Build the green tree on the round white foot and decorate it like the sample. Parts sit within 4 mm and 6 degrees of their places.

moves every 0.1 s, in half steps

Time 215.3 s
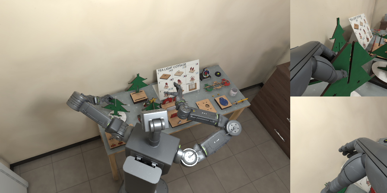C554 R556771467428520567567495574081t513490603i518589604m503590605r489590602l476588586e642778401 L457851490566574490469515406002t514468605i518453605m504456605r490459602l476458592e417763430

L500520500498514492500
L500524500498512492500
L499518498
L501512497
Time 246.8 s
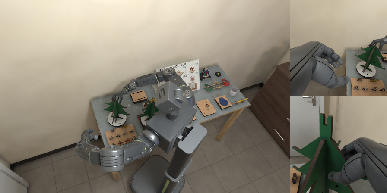C554 R465859496484583446402491515026t513521605i517559606m503559605r490559602l476560592e565802522 L441805400546576545570499429027t513480605i518441606m504441605r490441602l477439592e480722331

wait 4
Rm501500500
hold
hold
R505480511
R510458524
R519432540497506499500
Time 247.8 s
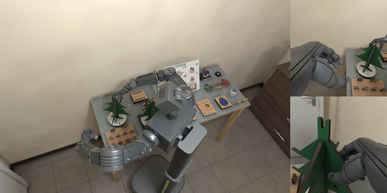C554 R465857497484583446402491515026t513520605i517559606m504559605r490559602l477560592e566801522 L441805400546576545570499429027t513480605i518441606m504441605r490441602l477439592e480722331

R531414549494514501500
R550406553492520502500
R570404553492522502500e585440523
R589410546491520500500e602442517
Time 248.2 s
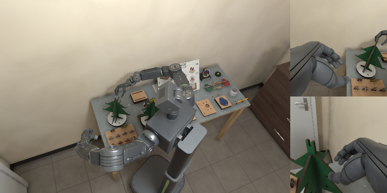C554 R471842505479581445403491525026t513520605i517559606m504559605r490559602l477560592e576793526 L441805400546576545570499429027t513480605i518441606m504441605r490441602l477439592e480722331

R602416539491520500500e615448508
R612426532491518500500e622456498
R616432528493518499500
R621436523493516499500
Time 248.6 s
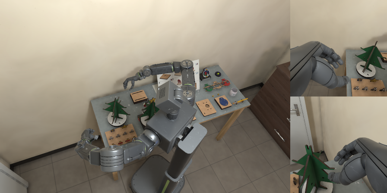C554 R488829512472578444407492536026t513520605i517559606m504559605r490559602l477560592e596785527 L441805400546576545570499429027t513480605i518441606m504441605r490441602l477439592e479722331

R623440520495514498500
R625444519495514498500
R626446516495514498500
R628448515495514498500
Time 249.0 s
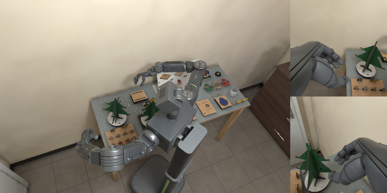C554 R508820515468577445411494544026t513520605i517559606m504559605r490559602l477560592e617780520 L441805400546576545570499429027t513480605i518441606m504441605r490441602l477439592e479722331

R629450513496512497500
R629450513496512495500
R628450511496514495500
R619448511496516493500
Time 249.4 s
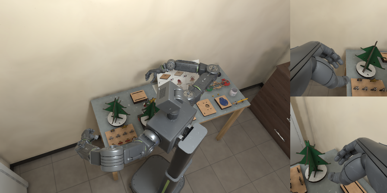C554 R529812518464576446414496552026t513520605i517559606m504559605r490559602l477560592e636777507 L441805400546576545570499429027t513480605i518441606m504441605r490441602l477439592e479722331

R605448511496516493500
R572462507497512495500e545500447
R539478503
hold
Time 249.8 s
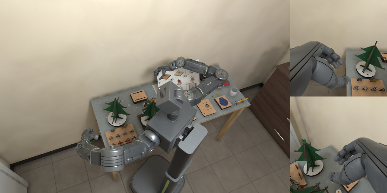C554 R542805519462577448419499558026t513520605i517559606m504559605r490559602l477560592e645776497 L441805400546576545570499429027t513480605i518441606m504441605r490441602l477439592e479722331

R504498500499500498500
R502500499
hold
B500501499
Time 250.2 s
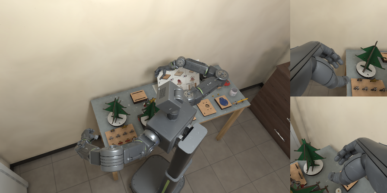C554 R542805519463577448419500558026t513520605i517559606m504559605r490559602l477560592e645776497 L441805400546576545570499429027t513480605i518441606m504441605r490441602l477439592e479722331

B500506495
B499513490
B499520484
B499526479
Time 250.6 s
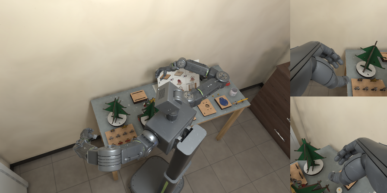C554 R543805517461577449420500561026t513520605i517559606m504559605r490559602l477560592e645776491 L439805401547577543568499427027t513480605i518441606m504441605r490441602l477439592e474722330

B499532474
B499538470
B499544465
B500549460
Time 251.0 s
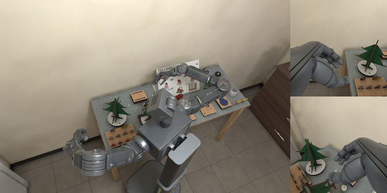C554 R543805505457577452426500567026t513520605i517559606m504559605r490559602l477560592e642776471 L429805399551577539561499421027t513480605i518441606m504441605r490441602l477439592e458722326

B500553457
B499557454
B499561451
B500564448
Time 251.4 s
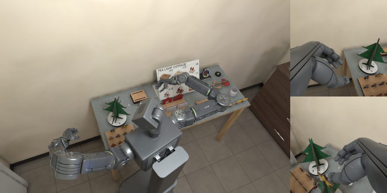C554 R542805488451577459436500577026t513520605i517559606m504559605r490559602l477560592e635776441 L414805399556577532550499413027t513480605i518441606m504441605r490441602l477439592e433722322

B500566446
B500567445
B500569444
B500569444
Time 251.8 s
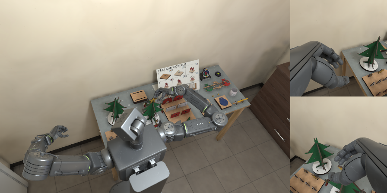C554 R537805469445577468450500586026t513520605i517559606m504559605r490559602l477560592e621776406 L396805402560577522535499406027t513480605i518441606m504441605r490441602l477439592e402722323

B500569444
B500568445
B500566446
B500564448
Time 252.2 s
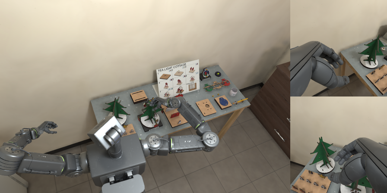C554 R529805450440577477465500594026t513520605i517559606m504559605r490559602l477560592e602776375 L378805407563576512519499402027t513480605i518441606m504441605r490441602l477439592e372722329

B500561450
B499558453
B499554456
B499549460
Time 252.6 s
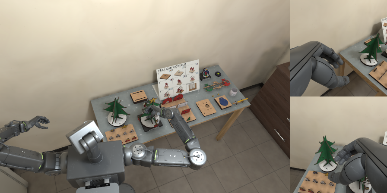C554 R519805436438577486479500598026t513520605i517559606m504559605r490559602l477560592e581776350 L364805415564576502505499400027t513480605i518441606m504441605r490441602l477439592e347722338

B500544465
B499538469
B499533473
B499527478
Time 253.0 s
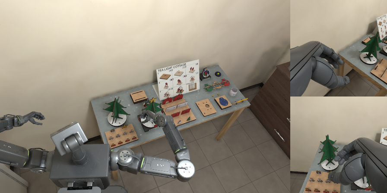C554 R512805427437577492488500599026t513520605i517559606m504559605r490559602l477560592e565776336 L356805421565576496495499400027t513480605i518441606m504441605r490441602l477439592e331722346

B500520484
B500513489
B499507494
hold
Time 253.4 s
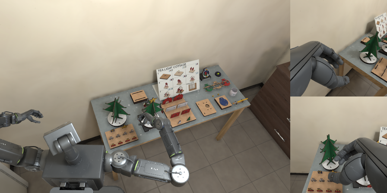C554 R509805424436577494492500600026t513520605i517559606m504559605r490559602l477560592e559776331 L352805424564576494491499400027t513480605i518441606m504441605r490441602l477439592e325722350

hold
hold
hold
hold
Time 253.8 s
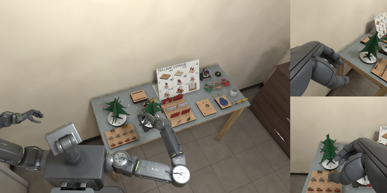C554 R510805423436577494492500600026t513520605i517559606m504559605r490559602l477560592e559776331 L353805423564577494491499400027t513480605i518441606m504441605r490441602l477439592e325722350

hold
R498500501
R495506509500496496500
R490514525498492487500
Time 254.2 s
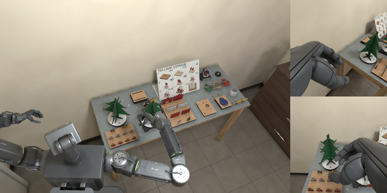C554 R509805424437577494491500600026t513520605i517559606m504559605r490559602l477560592e559776331 L353805423564576494491499400027t513480605i518441606m504441605r490441602l477439592e325722350

R476526547497486481500
R461540570499480476500
R438556588500474473500
R413568600502470477500e491530665 Le499500498
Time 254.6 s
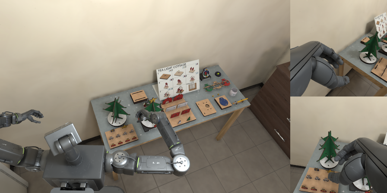C554 R505811434447584487481503598026t513520605i517559606m504559605r490559602l477560592e561777348 L353805423564577494491499400027t513480605i518441606m504441605r490441602l477439592e325722350

R391580605504470480500e473556673
R370588599506474490500e455588667
R360592586506480499500e438614646
R358588569505486506500e427620620
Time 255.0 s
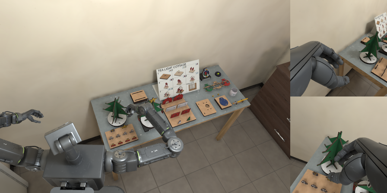C554 R486825451457588481466504594026t513520605i517559606m504559605r490559602l477560592e555788375 L353805424564577494491499400027t513480605i518441606m504441605r490441602l477439592e325722349

R367582552504492509500e422620591
R386568536502496513500e425608566
R413552522501500511500e440586541
R444534512500502509500e460556522
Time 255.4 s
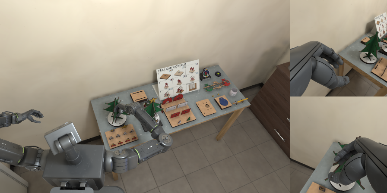C554 R466837458453586479462501592026t513520605i517559606m504559605r490559602l477560592e544806388 L353805424564576494491499400027t513480605i518441606m504441605r490441602l477439592e325722349

R471518505e478532509
hold
hold
hold
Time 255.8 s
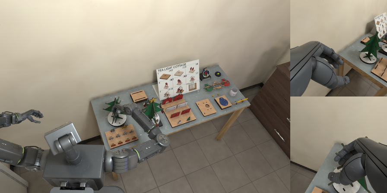C554 R463839459451585480463501593026t513520605i517559606m504559605r490559602l477560592e541809389 L353805424564576494491499400027t513480605i518441606m504441605r490441602l477439592e325722349

hold
Rt500499500i500502500m500499499
Rt499492501i499510501m500490493r500495498l500499500
Rt499481501i497520501m501480479r501483487l503487495
Rt500474499i496525498m501481468r502475470l506473481
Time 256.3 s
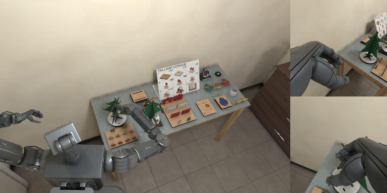C554 R463839459451585480463500593039t512508606i516574607m504542590r490546594l479551589e541809389 L353805424564576494491499400027t513480605i518441606m504441605r490441602l477439592e325722349

Rt501477498i497519497m502491469r502482462l505475466
Ri498510497m501499482r501492471l502488466
Rm500498493r500499484l500498481
Rm500499495r500500494l500502493
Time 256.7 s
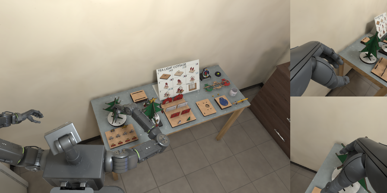C554 R463839459451585480463500593059t513490603i513586605m505537566r491533558l482532553e541809389 L353805424564576494491499400027t513480605i518441606m504441605r490441602l477439592e325722349

Rr500500498l500500498
Rr500500499
Rr500500499l500500498
hold
hold
Rr500501499
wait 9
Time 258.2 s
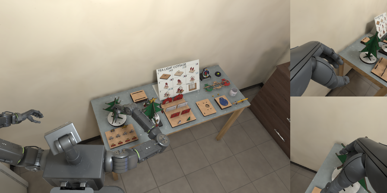C554 R463839459451585480463500593059t513489603i513585605m505537562r492534555l482533550e541809389 L353805424564576494491499400027t513480605i518441606m504441605r490441602l477439592e325722349

R504520489502506499500t500509501i500495500
R509544478502512499500t500515501i500490500
R518572464504518498500t500515501i500490500
R526592458504518498500t500512500
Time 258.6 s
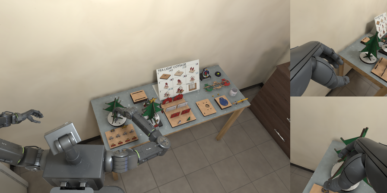C554 R464847456450585484469500595039t513504605i513574606m505537562r492534555l482533550e543811385 L353805424564576494491499400027t513480605i518441606m504441605r490441602l477439592e325722349

R531610458t500513500i500493499
R532620465502508499500t500513500i500490500
R522628481500500500500t500511500i500489500
R508630498500494500500t500509500i500488500
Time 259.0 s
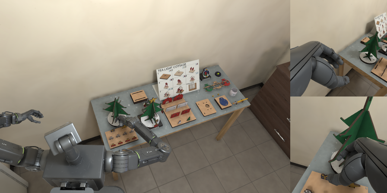C554 R469867452450585486472499596019t513518605i513563606m505537562r492534555l482533550e544816378 L353805423564576494491499400027t513480605i518441606m504441605r490441602l477439592e325722349

R491626518498488501500t500499500i500497500
R478616533500486500500t500505499i501492499m500500499r500500499l500500499
R470594539500486500500t500503500i500495500m500500501r500499500l501500500
R469570537500488500500t500502499i500497499m500500501r500499500
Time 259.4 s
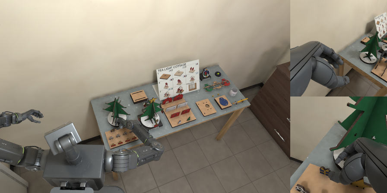C554 R465885457450585482465500594011t513523604i513555605m505537562r492533555l482533550e535824382 L353805424564576494491499400027t513480605i518441606m504441605r490441602l477439592e325722349

R479542526t500506498i500493498m500500499r500500499l500500499
R488520512t499500500i499499500m500499500r500501500l500500501
Rt500504500i500496500m500500499r500501500l500500499
Rt500506499i501494499m500500497r500500498l500500498
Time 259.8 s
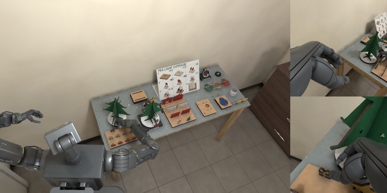C554 R463889459451585480463500593006t513526604i513551605m505536561r492534555l482533549e529827386 L353805424564576494491499400027t513480605i518441606m504441605r490441602l477439592e325722349

Rt500499501i500502501m500500501r500500501l500500501
Ri499505501r500500501l500500501
R496508497m500500502
R490526494
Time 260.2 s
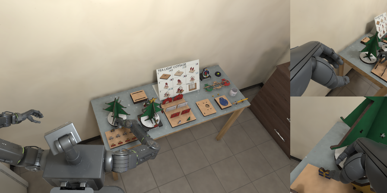C554 R463890459451585481463500593009t513524605i513554605m505536563r492534555l482533550e529827386 L353805424564576494491499400027t513480605i518441606m504441605r490441602l477439592e325722349

R485542492
R481548489e474518506
R481546489e474516506
R481538489e476514505
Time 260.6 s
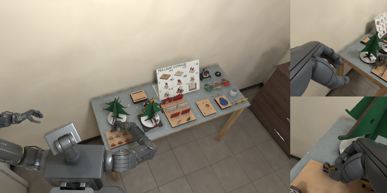C554 R460898458451585480463500593009t513524605i513554605m505536562r492534555l482533550e525830386 L353805424564576494491499400027t513480605i518441606m504441605r490441602l477439592e325722349

R488528493499500498500e479514503
R493516495
hold
hold
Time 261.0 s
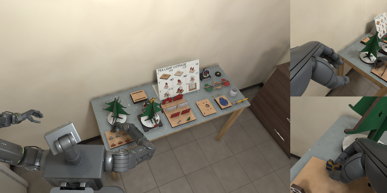C554 R458900457451585480463500593009t513524605i513554605m505536562r492534555l482533550e523832386 L353805424564576494491499400027t513480605i518441606m504441605r490441602l477439592e325722349

Rt500507500i501495500
hold
Rt500507500i501495500
Rt500506500i500495500
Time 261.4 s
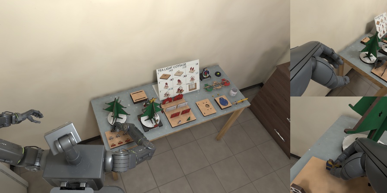C554 R458900457451585480463500593000t513531605i514549606m505536562r492534555l482533550e523832386 L353805424564576494491499400027t513480605i518441606m504441605r490441602l477439592e325722349

Rt500506500i500495500
Ri501494500
Rt500505498i501495498
Rt501509496i502491496m500500498r500500498l500500498
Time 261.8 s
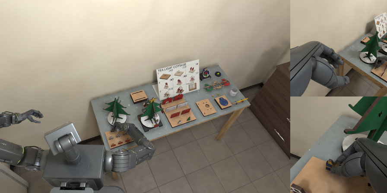C554 R458900457451585480463500593000t513532605i514547606m505536562r492534555l482533550e523832386 L353805424564576494491499400027t513480605i518441606m504441605r490441602l477439592e325722349

Rt501511495i502490495m500500497l501500498
Rt501512496i502489496r500500497
Rm500500497l501501498
Rr500500498
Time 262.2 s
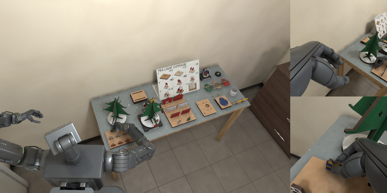C554 R458900457451585480463501593000t513533605i515547606m505536559r492534552l483533547e523832386 L353805424564576494491499400027t513480605i518441606m504441605r490441602l477439592e325722349

hold
Rm500500497r500500498l500500498
hold
hold
R501480497m500500498r500500498l500500498
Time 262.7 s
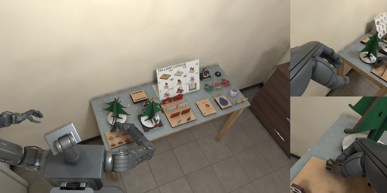C554 R458900457451585480463501593000t513533605i515547606m505537555r492534550l482534545e523832386 L353805424564576494491499400027t513480605i518441606m504441605r490441602l477439592e325722349

R502462499502504499500
R507450505504516500500
R514450511509530500500t501511496m500501499r500501499l500501499
R522458523514540502500
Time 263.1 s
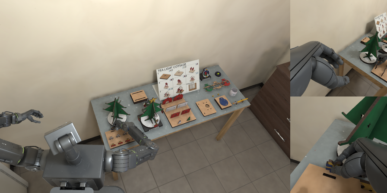C554 R460893459451586487472498596000t512534605i515547606m505537554r492534548l482534543e527829385 L353805424564576494491499400027t513480605i518441606m504441605r490441602l477439592e325722349

R529466532516544501500
R535476545517546503500
R540488550516548501500t503511496m500500499r499501499
R541502551516548501500
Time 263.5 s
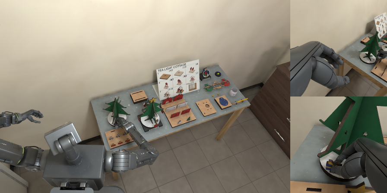C554 R465890467449586508497489599000t513534605i515547606m505538553r492535547l482535543e527834379 L353805424564576494491499400027t513480605i518441606m504441605r490441602l477439592e325722349

R538514546516548501500
R531526536516548501500
R524536522515546499500
R516530510511534499500
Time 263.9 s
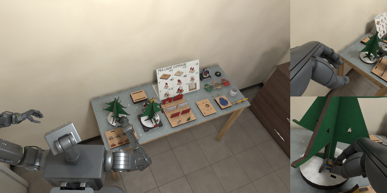C554 R470893474453584528523481595000t513534605i515547606m505538552r491536547l482535543e516844372 L353805424564576494491499400027t513480605i518441606m504441605r490441602l477439592e325722349

hold
R504510498
hold
hold
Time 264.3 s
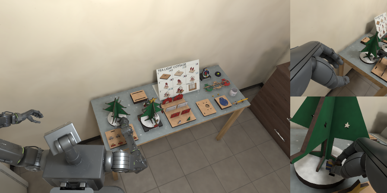C554 R471895474455583532528479594000t513534605i515547606m505538552r491536547l482535543e510847369 L353805424564576494491499400027t513480605i518441606m504441605r490441602l477439592e325722349

hold
R500504500496510502500
R500508500495518503500
R499510498
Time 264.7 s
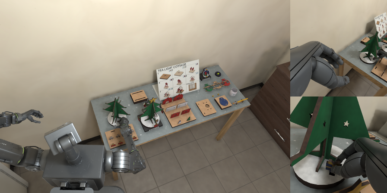C554 R471896474456584533533481592000t513534605i515547606m505538552r491536547l482535543e507848369 L353805424564576494491499400027t513480605i518441606m504441605r490441602l477439592e325722349

R501510497496510502500
R502506495t503511497r500501500
hold
R502502499490500503500
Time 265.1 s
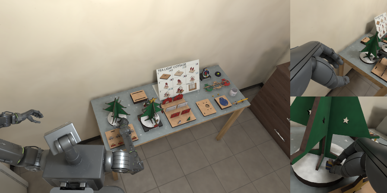C554 R470897474456584533536483592000t513534605i515547606m505538552r491536547l482535543e504849368 L353805424564576494491499400027t513480605i518441606m504441605r490441602l477439592e325722349

R503500505480500505500
R504500509472500507500
R505502511470500506500
R504500507478500504500
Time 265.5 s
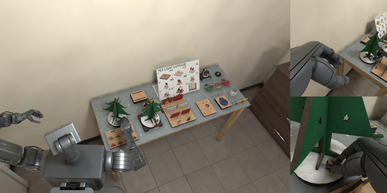C554 R471898475454586521536497593000t514534605i515547606m505538552r491536547l482535543e507847373 L353805424564576494491499400027t513480605i518441606m504441605r490441602l477439592e325722349

hold
hold
R502498499498500501500t503511496
hold
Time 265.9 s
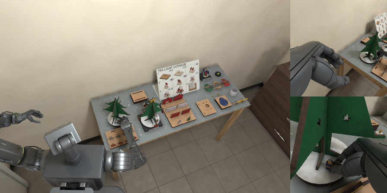C554 R471898475453587517536501593000t514534605i515547606m505538552r491536547l482535543e507846375 L353805423564576494491499400027t513480605i518441606m504441605r490441602l477439592e325722349

hold
hold
R502504499501498502500
R503508496502496504500
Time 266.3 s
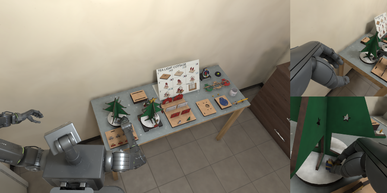C554 R471898475452586517536501593000t514534605i515547606m505538552r491536547l482535543e508846376 L353805424564576494491499400027t513480605i518441606m504441605r490441602l477439592e325722349

R503512496
R503510496502498504500
hold
Rt503508497i501491497
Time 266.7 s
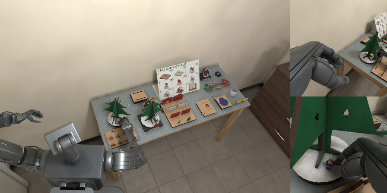C554 R471900475451585517535501594000t514534605i515547606m505538552r491536547l482535543e508845376 L353805424564576494491499400027t513480605i518441606m504441605r490441602l477439592e325722349

Rt501503499i500497499
Rt500499500i500501500
Rt500499500i500501500
Rt500498500i500502500
Rt500498500i500502500
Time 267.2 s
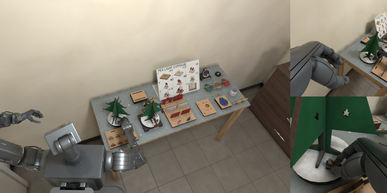C554 R471900475451585517535501594000t514531605i515550606m505538552r491536547l482535543e508845376 L353805424564576494491499400027t513480605i518441606m504441605r490441602l477439592e325722349

Rt500494500i499505500m500500502r500499501l500500501
Rt499493499i498505499m500499505r500500503l501498502
Ri498502499m500498506r500499504l500498504
Rm500499506r500499502l500499503
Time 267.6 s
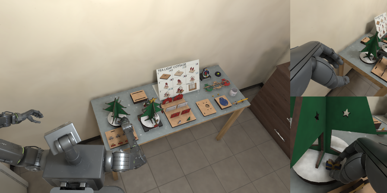C554 R471900475451585517535501594008t513525604i513554605m506536558r491535551l482533546e508845376 L353805424564576494491499400027t513480605i518441606m504441605r490441602l477439592e325722349

R502500499t499499500m500500502r500498504
Rm500500502r500499504l500500501
Rm500500502l500500501
Rt500501500l501500501
Rr500500501l501500501
